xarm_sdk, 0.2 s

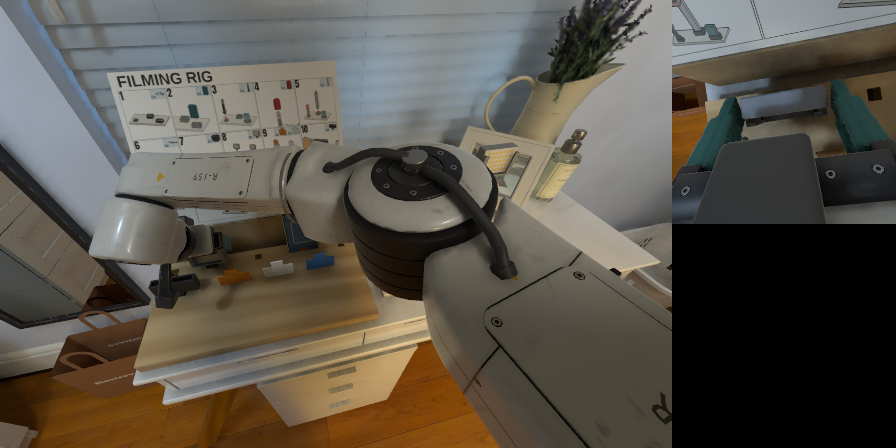R 854 500 841, 57 17 -81, 29 -96 0, 84. Base. Head 4 44. Camera 524 201 1253, 71 5 -70, 7 -100 0
arm.set_servo_cartesian([853.8, 499.7, 841.2, 179.7, -36.3, 17.2])
arm.set_gripper_position(756)
base.move(0.0, 0.0, 0.0)
head.move(3.8, 44.2)

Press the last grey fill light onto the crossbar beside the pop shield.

arm.set_servo_cartesian([853.5, 499.6, 841.7, 180.3, -36.4, 16.8])
arm.set_gripper_position(512)
head.move(3.9, 44.3)
